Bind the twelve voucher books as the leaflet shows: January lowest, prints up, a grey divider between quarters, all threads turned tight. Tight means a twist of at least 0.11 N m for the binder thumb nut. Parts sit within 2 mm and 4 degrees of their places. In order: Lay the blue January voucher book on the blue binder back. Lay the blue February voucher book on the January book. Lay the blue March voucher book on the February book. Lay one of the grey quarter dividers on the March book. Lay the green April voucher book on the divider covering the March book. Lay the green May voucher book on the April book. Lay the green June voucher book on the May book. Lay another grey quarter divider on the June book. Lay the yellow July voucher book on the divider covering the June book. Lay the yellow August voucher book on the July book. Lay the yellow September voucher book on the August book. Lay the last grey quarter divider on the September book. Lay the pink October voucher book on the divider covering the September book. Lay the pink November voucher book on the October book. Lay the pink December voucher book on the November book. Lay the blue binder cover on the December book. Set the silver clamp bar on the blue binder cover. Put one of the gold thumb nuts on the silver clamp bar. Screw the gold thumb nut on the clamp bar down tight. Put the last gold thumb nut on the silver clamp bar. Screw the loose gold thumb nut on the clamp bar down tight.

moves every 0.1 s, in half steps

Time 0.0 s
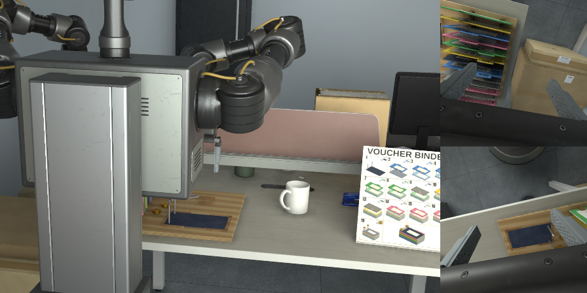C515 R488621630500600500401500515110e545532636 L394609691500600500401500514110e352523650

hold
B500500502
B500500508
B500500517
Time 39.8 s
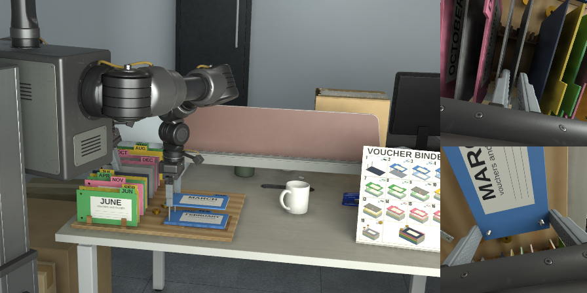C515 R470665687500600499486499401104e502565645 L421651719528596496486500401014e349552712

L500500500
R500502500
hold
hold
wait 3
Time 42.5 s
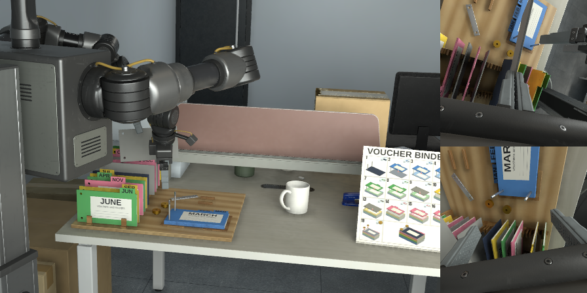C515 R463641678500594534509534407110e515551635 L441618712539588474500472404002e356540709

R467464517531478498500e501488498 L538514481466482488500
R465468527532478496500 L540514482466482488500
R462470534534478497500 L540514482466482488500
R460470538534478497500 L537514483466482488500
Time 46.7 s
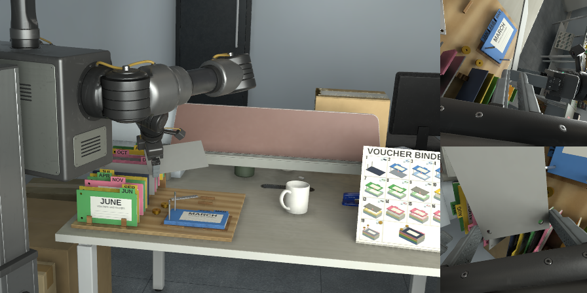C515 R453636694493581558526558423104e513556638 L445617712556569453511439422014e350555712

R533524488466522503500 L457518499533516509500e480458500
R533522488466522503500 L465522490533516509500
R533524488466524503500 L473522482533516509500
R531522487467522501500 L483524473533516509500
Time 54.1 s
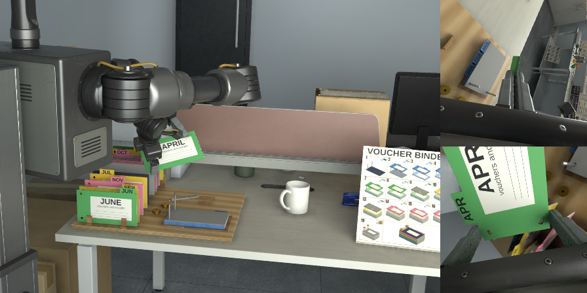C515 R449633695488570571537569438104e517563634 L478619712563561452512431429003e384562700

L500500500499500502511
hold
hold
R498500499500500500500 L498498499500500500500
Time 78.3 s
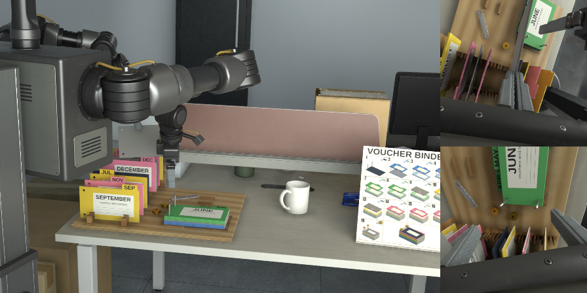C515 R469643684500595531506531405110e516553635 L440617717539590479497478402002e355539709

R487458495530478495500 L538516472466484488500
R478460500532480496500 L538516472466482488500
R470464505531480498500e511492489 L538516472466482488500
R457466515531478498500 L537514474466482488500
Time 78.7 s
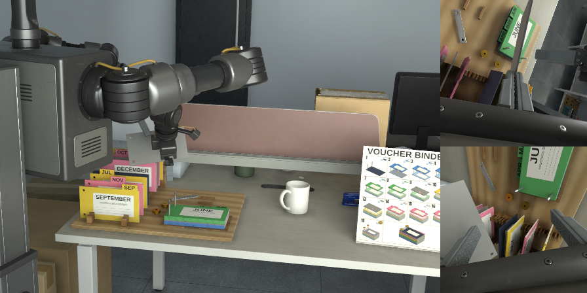C515 R464635684496586551521550416110e520551631 L448620711549579463506455411002e356549710

R448470522531478498500 L535514473466482488500
R440474525531480498500 L535514473466482488500
R439474527529482497500 L536512476468484489500
R450480522525484497500 L530510480473488491500
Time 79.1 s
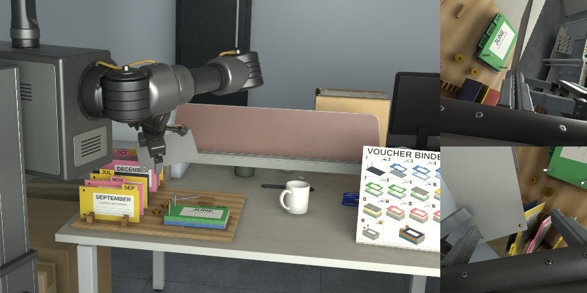C515 R453630688491575565531565430110e518554633 L454622707559567454511437423002e356562711

R465486516518488499500 L521506485481490494500
R482492506509494499500 L510504491
hold
R500498500 L500498500
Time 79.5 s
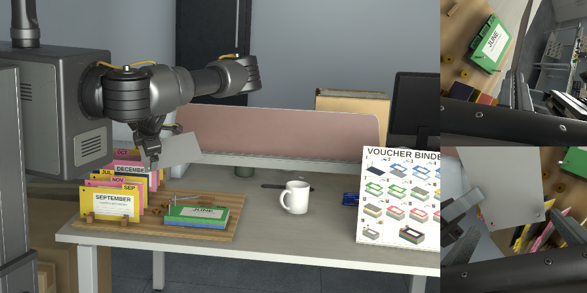C515 R449628690488570571536570438110e517556634 L457623705562561451513430429002e356566711

hold
hold
R497514512
R493526521
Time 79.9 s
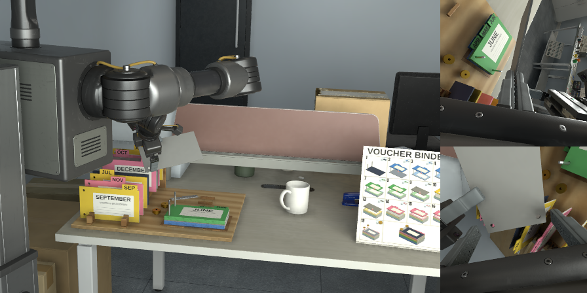C515 R449629692488570571536569438110e517557634 L457623705562561451513431429002e356566710

R493526521499500502500
R498516516
R499508508e499502502
R498504504e498494506
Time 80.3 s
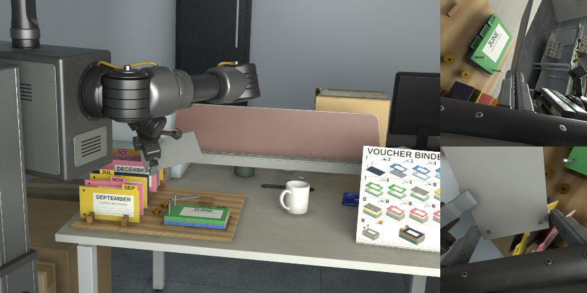C515 R448633695487570570535570437110e517562635 L457623705562561451513431429002e356566710

Re497498501
R500500500
hold
R500500500500500500485
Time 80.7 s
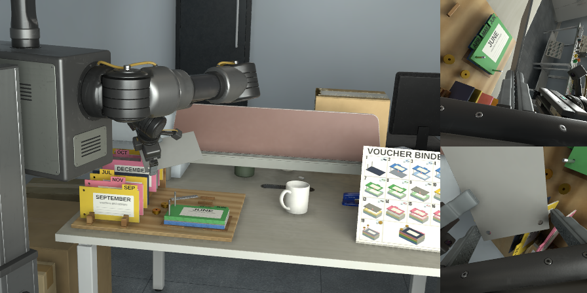C515 R448633695487570570535570437110e517561635 L457623705562561451513431429002e356566710

R500500500
hold
hold
L498500499500500500512
hold
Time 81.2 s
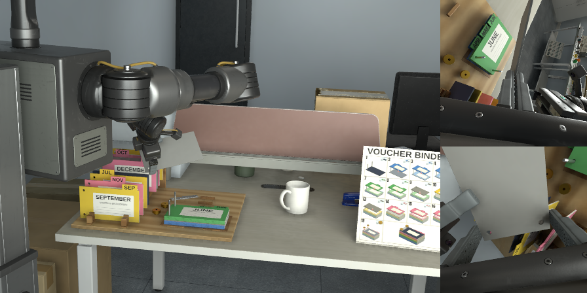C515 R448633695487570570535570437104e517561635 L457623705562561451513431429002e356566711

hold
hold
L497496501
L487486510
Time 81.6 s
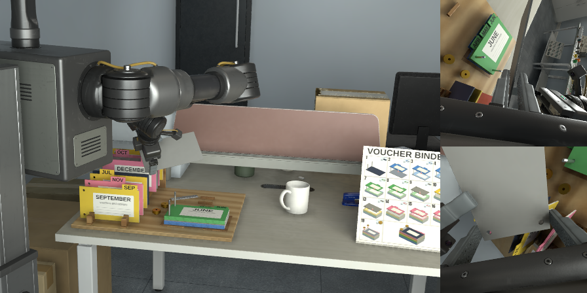C515 R448633695487570570535570437104e517561635 L457623705562561451513431429014e356566711

R501500498498502499500 L472474521
R505504498494504500500 L451468525507504503500
R510508496487508501500 L434474522517510507500
R520514493478514502500 L437494506525516513500
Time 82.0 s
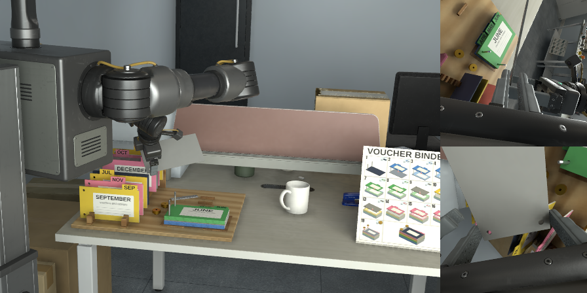C515 R449634695489573567533567433104e516560636 L448618709560565453512435425014e349560712

R528520490471520503500 L446514490530518517500
R535524489469522502500 L453524483534520518500
R536524487466522503500 L453526483534520518500e497452497
R533524488464522502500 L453526483534520518500
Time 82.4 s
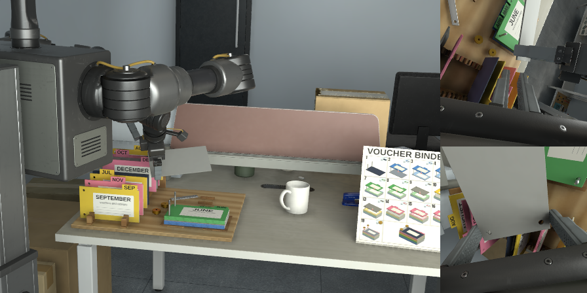C515 R455639693495586551521551417104e513556638 L438622707546581462508454411014e347551712

R533522488464522502500 L452524484534520516500
R531522487467522501500 L452522484534520516500
R531522487466522503500 L454522485532520518500
R531522487466522503500 L454522485532520518500
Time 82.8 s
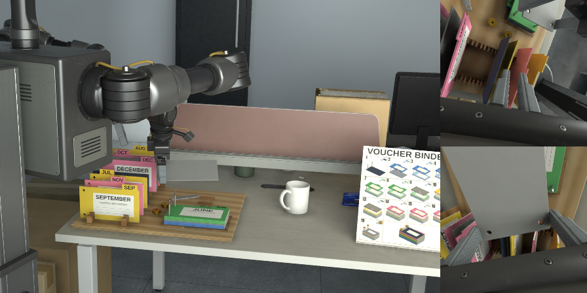C515 R462643690500596529506529405104e510555640 L428627704531592478499477403014e347543711

R533520488466522503500 L454526485532520518500
R531522487467522501500e476500516 L458540487531518515500
R527528487469520502500e471498518 L463558489527516513500
R519542491478516502500e473502517 L477564493516510509500
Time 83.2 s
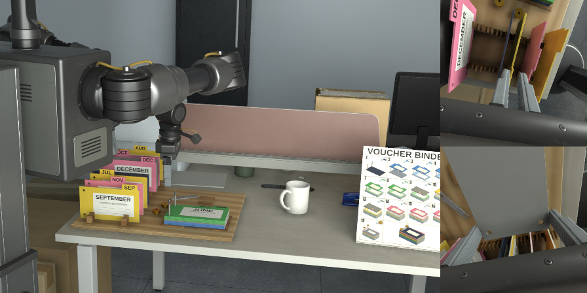C515 R468648687500600506490506401104e506556643 L420634701519598495488497401014e350541710

R513558495487510501500 L488558497507504505500
R507558499494504500500 L498536499
R503550499
R500526500
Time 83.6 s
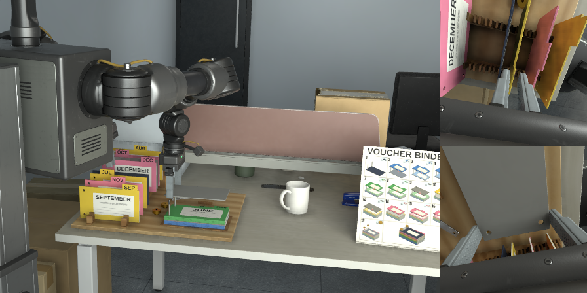C515 R470659687500600499486499401104e502561645 L418643701517599497486500401014e352546711

R499510497
hold
hold
hold
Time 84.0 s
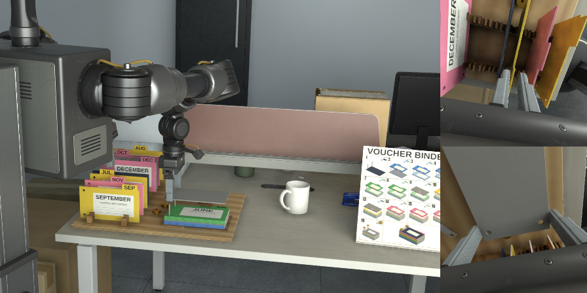C515 R470660687500600499486499401104e502562645 L418643701517598497486500401014e352546711

R500504500 L500514500
R500510500 L500528500
R500514500 L500540500
R500516500 L501542503
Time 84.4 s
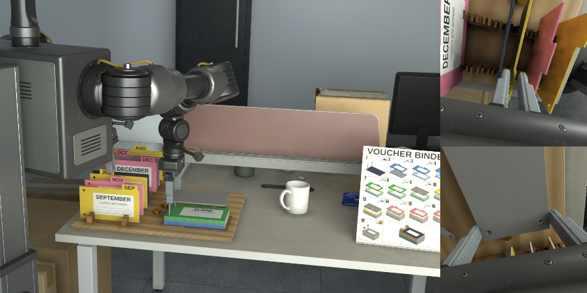C515 R470662687500600499486499401104e502564645 L418648701517598497486500401014e353549711

R500516500 L500540500
R500516500 L500532500502500501486
R500512500 L498518499
R498510499
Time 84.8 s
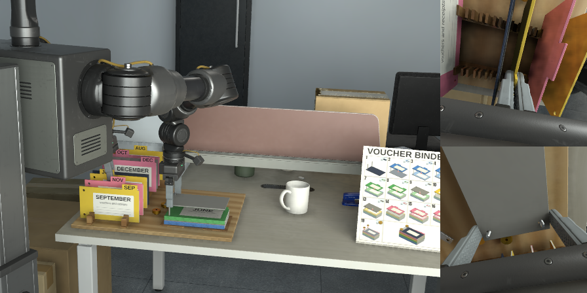C515 R470665687500600499486499401104e502566645 L418654701517599498486500401003e355554711

R498506499 L500500500
hold
hold
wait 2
R501516498 L500482500
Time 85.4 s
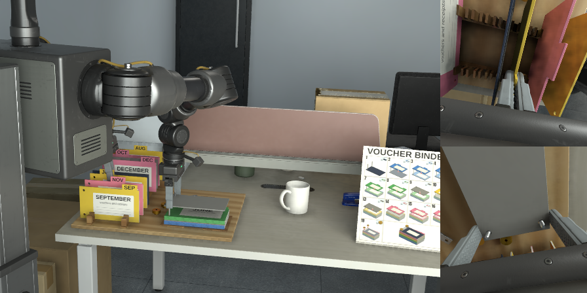C515 R470666687500600499486499401104e501567645 L418654701517599498486500401003e354554711

R503532499 L500460500
R501538498 L500434500
R500530500501498498510 L500422500
R500518500 L498414499
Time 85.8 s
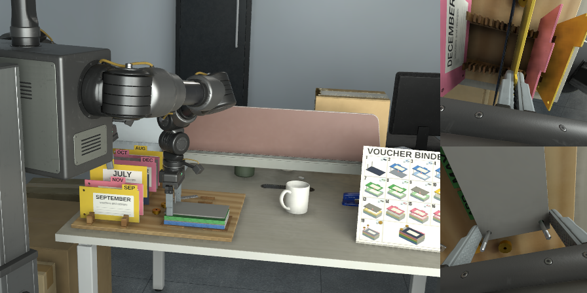C515 R470673687500600499486499401104e500571645 L418643701517599498486501401003e352546711

R500500500 L498414499e486438492
R500476500 L496416498e485436489
R500452500 L498414499e486438488
R500418500502500501500 L498414499498498499500e484444487
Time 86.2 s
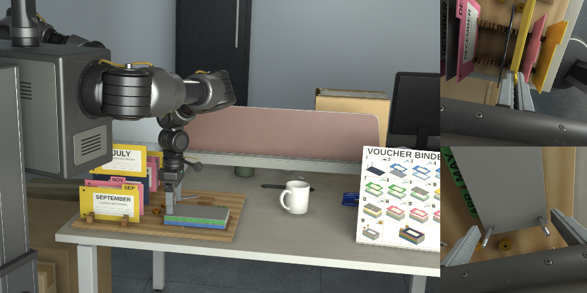C515 R470669687501600500487500401110e501569645 L418625701517599498486501401003e349533709

R499400497504498500500 L500418500496498498500e479448487
R498406495515490500500 L504438502487494495500
R496432488527482498500 L509464504477488493500
R496446488534478497500 L517494507469484491500
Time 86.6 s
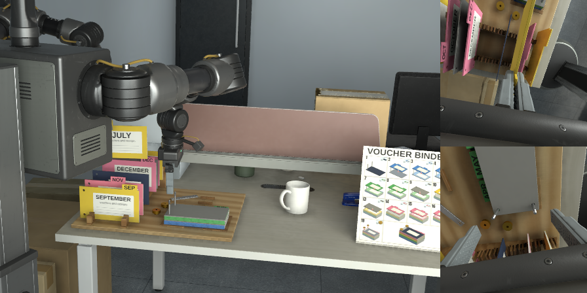C515 R469651686501599510493510401110e509557641 L418612701520598491491492401003e345527708

R496452488534478497500e545464465 L520514508467484491500
R494452489534478497500 L520524508466482488500
R491452490534478497500 L520524508467482486500
R483454493534476497500 L518524508466482488500
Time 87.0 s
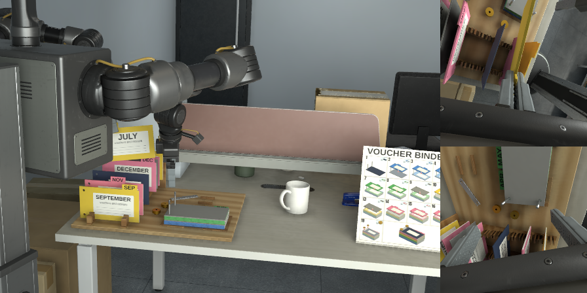C515 R468641683500594534509534406110e517550634 L423616703530591471501469405003e342537711

R474456500534476497500 L521522507468484489500
R461462510534476497500 L532522507468482489500
R450466520534478497500 L543520507468482489500
R438470528534478497500 L568518504468484489500
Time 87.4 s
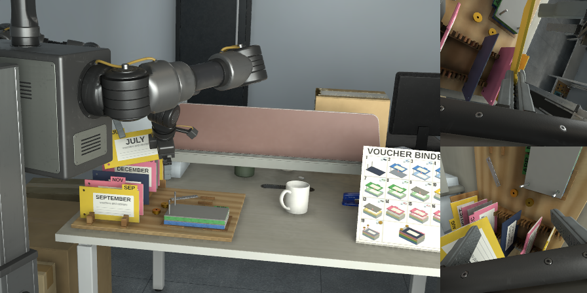C515 R463634684496585553523552418110e520550632 L427620704539581457508450413003e342549712

R433470531534478497500 L592514504472486490500
R444478524527482498500e488522514 L608512500477488493500
R463484517520488500500e492514510 L611508499483490493500
R479490509511494500500 L592504497489492495500
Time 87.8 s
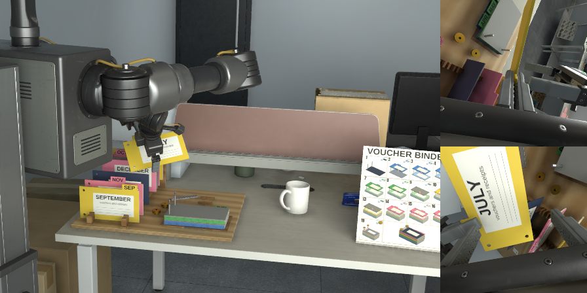C515 R450628690489571569535568436110e517554635 L449623705549568446512433427003e359558710

L564500498493494497500
L531500498
hold
hold
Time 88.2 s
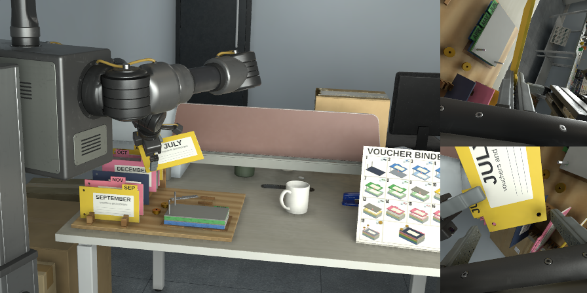C515 R449628691488570570535569437110e516554635 L457623705551566445513431429003e367560708

hold
hold
hold
R499514508502498501500
R498526516502496501500
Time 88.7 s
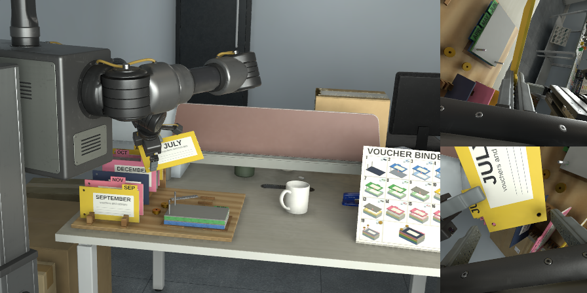C515 R449629691487570571536570438110e517556634 L457623705551566445513431429003e367560708

R499526519
R498516514
R496508509
R496504505
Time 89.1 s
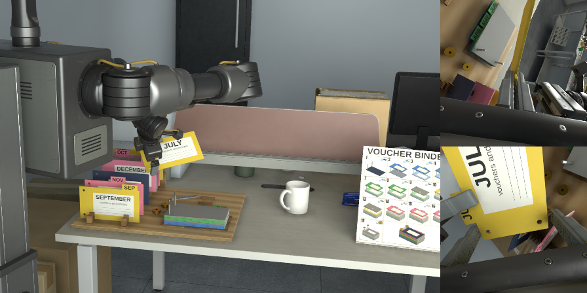C515 R448633694486569571536570438110e518561634 L457623705551566445513431429003e367560708

hold
hold
hold
R501500498500500500485
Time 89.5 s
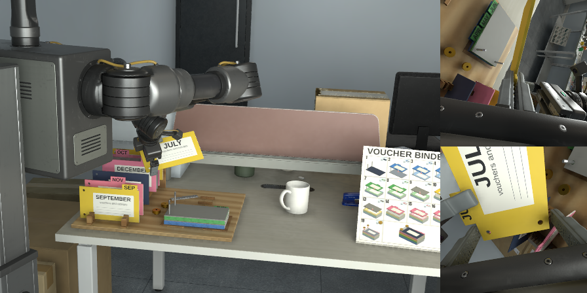C515 R448633695486569571536570438110e518561634 L457623705551566445513431429003e367560708

hold
R500498500
hold
hold
hold
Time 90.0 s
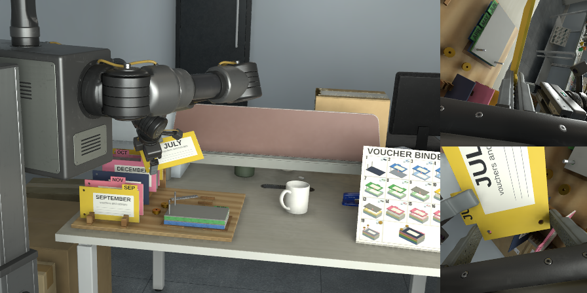C515 R448633695486569571536570438104e518561634 L457623705551566445513431429003e367560708

L499500502500500500511
hold
hold
hold
hold
